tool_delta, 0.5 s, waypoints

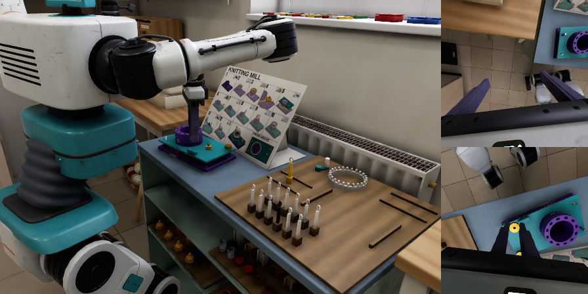R -80 402 971, 0 100 -1, -24 1 97, 24. L -388 229 1255, 0 100 0, 79 0 -61, 128. Base. Camera 1236, 1 41 91, 100 -1 0

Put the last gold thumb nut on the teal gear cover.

R551611501499499392486 L500500500500500500500 B500500500
